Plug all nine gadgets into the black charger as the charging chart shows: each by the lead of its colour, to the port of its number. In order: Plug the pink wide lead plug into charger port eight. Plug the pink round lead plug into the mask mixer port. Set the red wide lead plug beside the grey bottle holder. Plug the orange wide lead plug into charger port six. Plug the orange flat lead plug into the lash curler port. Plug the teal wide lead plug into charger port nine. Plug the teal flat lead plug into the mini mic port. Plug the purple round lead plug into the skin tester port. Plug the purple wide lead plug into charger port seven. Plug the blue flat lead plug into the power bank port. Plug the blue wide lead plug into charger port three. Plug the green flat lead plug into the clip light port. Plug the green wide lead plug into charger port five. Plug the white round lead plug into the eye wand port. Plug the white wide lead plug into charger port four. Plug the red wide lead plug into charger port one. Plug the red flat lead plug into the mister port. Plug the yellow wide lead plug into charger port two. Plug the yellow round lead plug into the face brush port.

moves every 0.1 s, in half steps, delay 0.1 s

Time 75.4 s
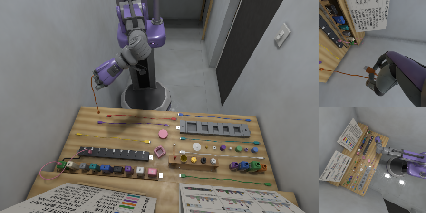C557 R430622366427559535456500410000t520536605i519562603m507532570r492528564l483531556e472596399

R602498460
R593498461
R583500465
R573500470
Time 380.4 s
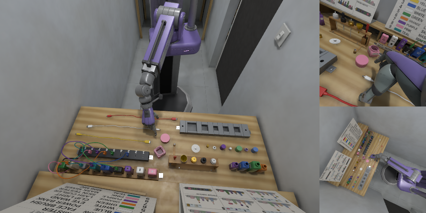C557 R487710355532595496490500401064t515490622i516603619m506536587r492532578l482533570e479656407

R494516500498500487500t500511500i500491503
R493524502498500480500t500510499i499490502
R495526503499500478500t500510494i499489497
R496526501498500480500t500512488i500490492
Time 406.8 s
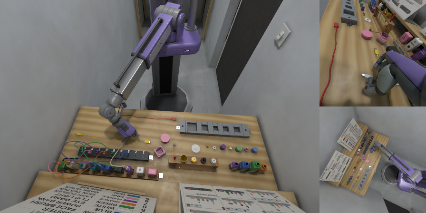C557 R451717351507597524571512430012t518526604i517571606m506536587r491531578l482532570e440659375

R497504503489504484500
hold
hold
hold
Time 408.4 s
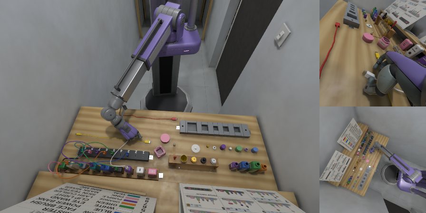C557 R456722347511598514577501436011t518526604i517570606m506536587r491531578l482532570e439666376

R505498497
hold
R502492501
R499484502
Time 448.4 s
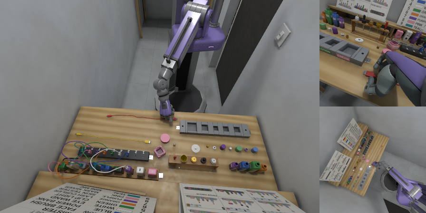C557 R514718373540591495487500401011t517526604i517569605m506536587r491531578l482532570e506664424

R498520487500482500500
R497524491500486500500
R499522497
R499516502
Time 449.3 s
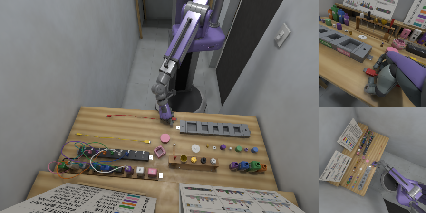C557 R514724372541591498496500400011t517526604i518569604m506536587r491531578l482532570e503670420

hold
Ri500496500
Ri501496500
Rt500502500
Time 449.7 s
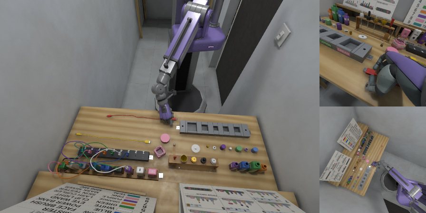C557 R514724372540591498496500400004t518531603i518565604m506536587r491531578l482532570e503670420

Ri500496500
Rt499503501i500496500
Ri500499501
Rt500501500i500499500m500500499r500500499
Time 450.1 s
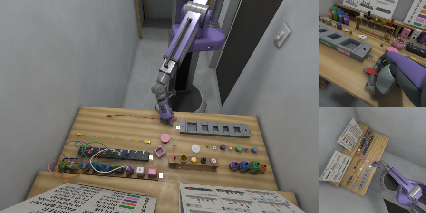C557 R514724372541591498496500400001t518532604i518561604m506536587r491531578l482532570e503670420

Rt500503498i501497498m500499497r500499496l501500497
Rt500505497i501495497m500498496l502499496
Rm500498496r500499496
Rt500506498i501493497m500498496r500499496l502499496
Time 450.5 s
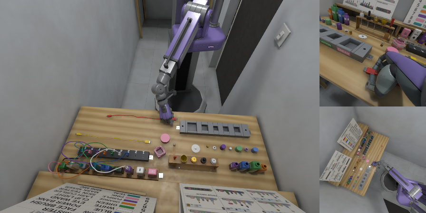C557 R514724372541591498496500400000t518533603i519561604m506535585r491531576l482532568e503670420

Rm500498496r500499496l501499496
Rm500499496r500499496l501499496
Rm500499496r500499496l501499496
R501496498t500508496i501491495m500499496r500499496
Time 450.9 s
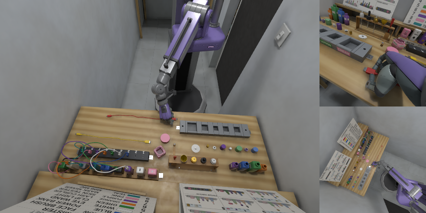C557 R514724372541591499496500400000t518534604i519561604m506533579r492529572l484530562e503670420

R501484498t500509495i502490494m500499496r500499496l500500498
R502466501t500508496i502491496m500499496r500499496
R501452503t500505497i501495498m500499496r500499496l500501499
R501438498501500503500t500503498r500500496l500501499
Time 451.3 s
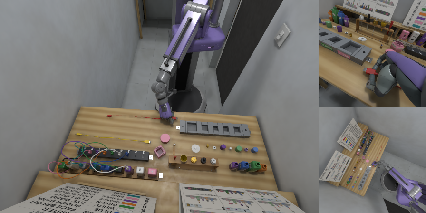C557 R514720372540591498496500400000t518534604i519561604m506532574r492528568l483530559e503667420

R503428492502500507500i500495498m500500497
R506416481502500520500t501505497i501494497r500500497l500501499
R511400468503500537500t500504498i501495498m500501498r500500497
R514390458503502549500
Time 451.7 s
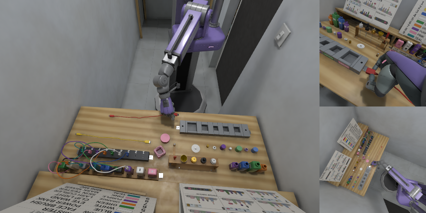C557 R515703369530595500496501400000t518534604i519561604m507531571r492528565l483531557e507653419

R518388453504502558500t500505497i501494497r500501498
R519390456504502563500t500506496i501493496
R521390463504502565500t501507496i501492495
R522396472504502563500t501508495i502491495
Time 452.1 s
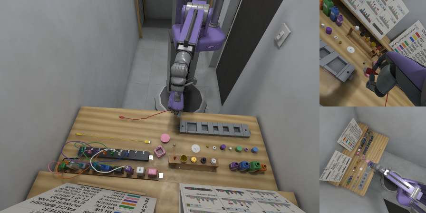C557 R517679359487599503494502400000t518534604i519561604m507532570r492529564l483531556e525630411

R524404478504502563500t501509495i502490495
R525414483503502560500
R523424487503502554500
R518438489504502546500
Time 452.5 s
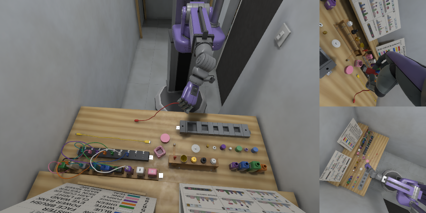C557 R520658355446584505492501400000t518534604i519561604m507532570r492529564l483531556e546617406

R515448492504502539500
R513456494504502533500
R512462496504500527500
R507468498502500520500
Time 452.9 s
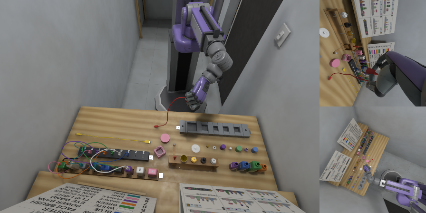C557 R523647353426566508490500401000t518534604i519561604m507532570r492529564l483531556e558613403

R504472499501500515500t501506496i501493497
R502480501501500509500t500504497i500496498m500500499r500500498
hold
Rr500500499
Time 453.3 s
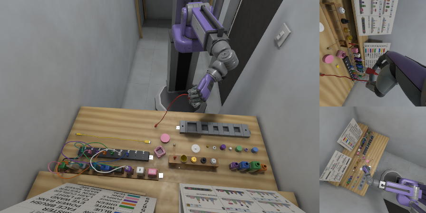C557 R524641353420559508490500400000t518534604i519561605m507532570r492529564l483531556e563612402

hold
hold
hold
hold
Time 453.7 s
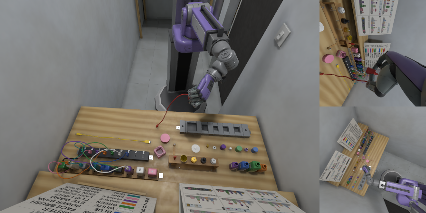C557 R524641353420559508490500400000t518534604i518562605m507532569r492529564l483531556e563612402

hold
hold
R492490504
R485482506499500502500
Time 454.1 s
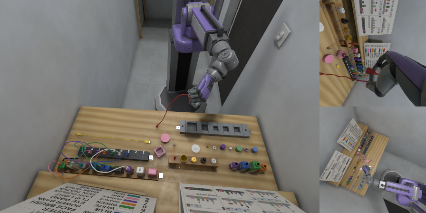C557 R524641353420559508490500400000t518534604i518562605m507532569r492529564l483531556e563612402

R468478513
R450478517
R432480520
R422486518i501493497m500500501
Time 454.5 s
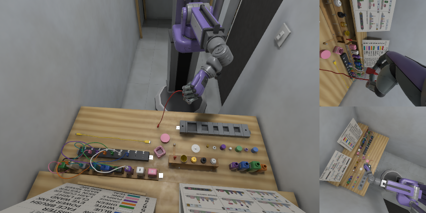C557 R516637355419559508490500400000t518534604i518562605m507532569r492529564l483531556e557609404

R417494510t500505497i501492496
R413506501t501507496i502491495
R403520495t501508495i502491495
R395532492t501509495i502490495
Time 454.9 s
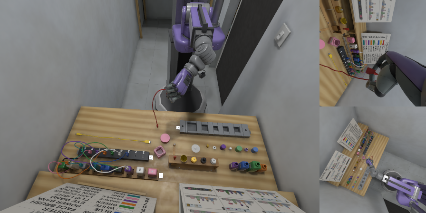C557 R497637356420559508490500401000t518534604i519561604m507532570r492529564l483531556e543608405

R396544491i502490495
R403550489
R417552489
R434550489
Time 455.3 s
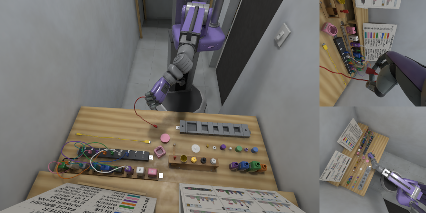C557 R476647354420559508490500401000t518534604i520561604m507532570r492529564l483531556e526615402

R454550485
R469550479500500500500
R478554463499502502500
R483562444499504502500
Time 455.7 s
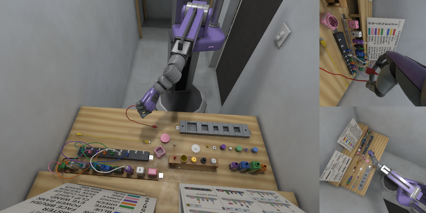C557 R467657350420559509490500401000t518534604i520561604m507532570r492529564l483531556e516624398

R489572427499504502500
R492578417497504501500
R497582413497506501500
R504584413499506504500
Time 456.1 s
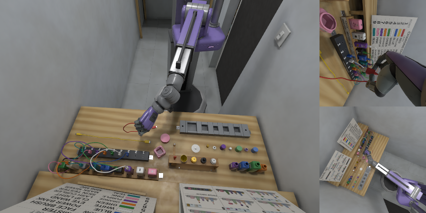C557 R464674333419558512485499401000t518534604i520561604m507532570r492529564l483531556e514637382

R508580420
R506576432497502501500
R503564448
R500556462
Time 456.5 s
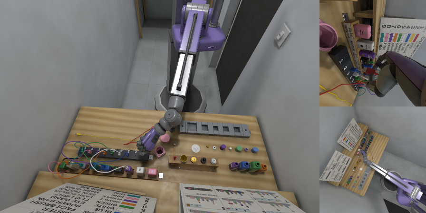C557 R465691317418556514482499402000t518534604i520561604m507532570r492529564l483531556e515654363

R497548478500500500500t501510494
R499544491t501508495i500492496m500500499
R500538500t501505497i500495498
R501534503t501504497i500496498
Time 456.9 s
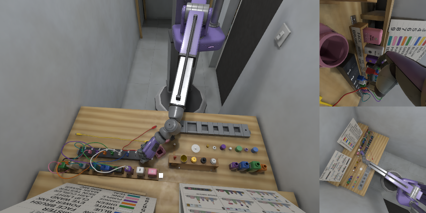C557 R464701312418556514482499402000t518534604i519561604m507532570r492529564l483531556e515664357

R499528502
R499518502t500504497m500500501
R499508502
hold
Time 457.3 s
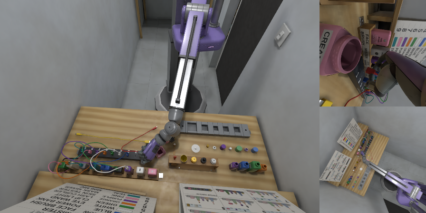C557 R465708312418556514482499402000t519534604i518562605m507532570r492529564l483531556e515670357

hold
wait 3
R501496503
hold
hold
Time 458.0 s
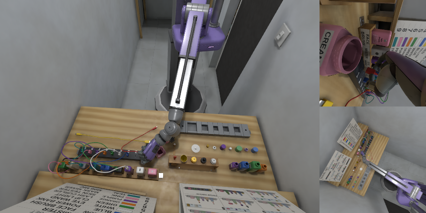C557 R465708312418556514482499402000t519534604i518562605m507532570r492529564l483531556e515670357

hold
R499502502502496501500
R499506502504492499500
R499508502504494499500
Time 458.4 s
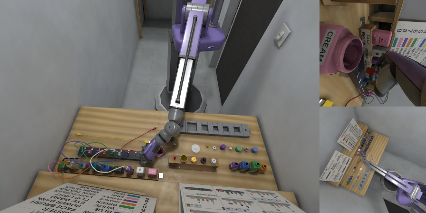C557 R465708312418556513483499401000t519534604i518562605m507532570r492529564l483531556e515670357

R499506502
R499506502
R499506502
hold
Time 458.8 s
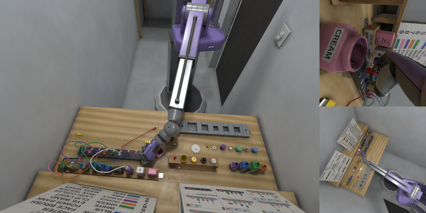C557 R465710312418556512486501401000t518534604i518562605m507532570r492529564l483531556e514671357

Ri501493497
Rt500506497i501492496
Ri502491496
Rt501510495i502489494l501500501
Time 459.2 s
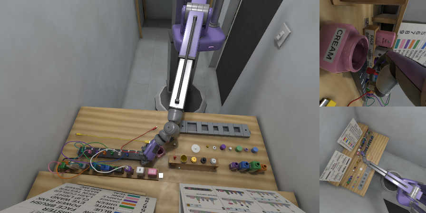C557 R465710312418556512486501401000t518534604i518562604m507532570r492529564l483531556e514671357

R504502501500500506500t502517490i504482489m500501502l501500502
R506502502502502513500t503522485i505479484m500501501
R508502503503502516500l501500501
R508502501501502515500t503523485i505479485m500500499
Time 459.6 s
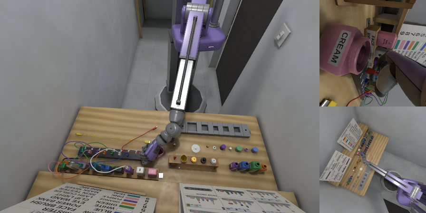C557 R465710312415551513485501401000t517534604i519560603m507533571r492529564l483531557e516673357

R506504502501502511500
R501508503501502504500t504523484
R499510504
R499510504500504500500
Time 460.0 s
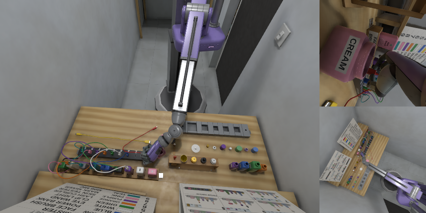C557 R466710312412545515484500401000t516535604i519560603m507533570r492529564l483531557e518676356

hold
R497510503
hold
hold
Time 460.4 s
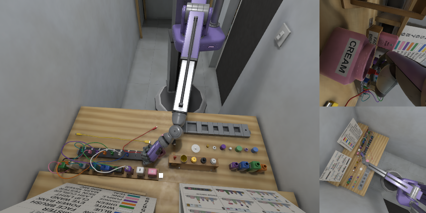C557 R466711312412546516482500402000t516535604i519560603m507533570r492529564l483531557e519676355

R499502502t504521485i504481487m500500499
R499494502t504518487i503483490
R499488502t503516489i503485492
R499482502t502515490i502486493
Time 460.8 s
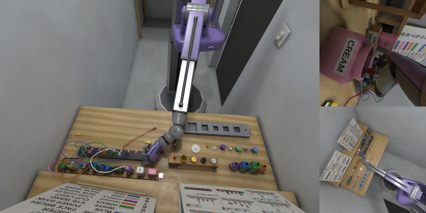C557 R466710312412546516482500402000t518535604i519560604m507533570r492529564l483531557e519676355

R499484502t501511493i501490495r499500498l500500499
Rt501506496i500494498
Rt501505496
Rl501500501
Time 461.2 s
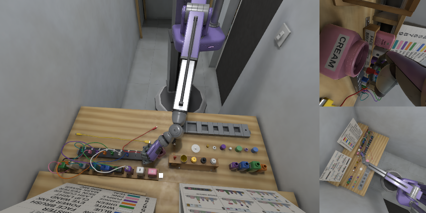C557 R466708312412545516482500402000t518535604i519562605m507533570r492529563l483531556e519674355

hold
R499498502501498498500
R495500503498496487500
R491500503495494477500t500505497
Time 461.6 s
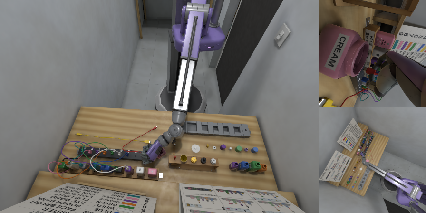C557 R466708312413546516483501402000t519534604i518562606m507533570r492529563l483531556e519674356

R492500504496496482500i501493496
R497502503
R499506502i501494497
R501506503
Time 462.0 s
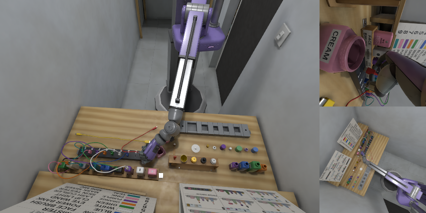C557 R465709312418556512485500401000t518534604i518561605m507533570r492529563l483531556e514670357

R501506503
R499506502
R499504502t501506497
Rt501507496i501492496
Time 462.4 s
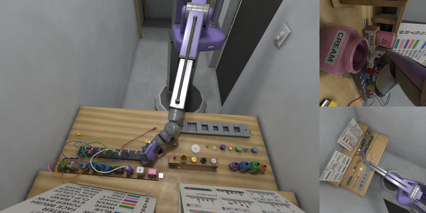C557 R465710313418556512485500401000t518534604i518561605m507533570r492529563l483531556e514672357

Rt502508496
Rt502509495i502490495
Rt502512493i503487492m500500501l501500502
R502502501502500507500t502519488i504481487m500500502r500501500l501500503
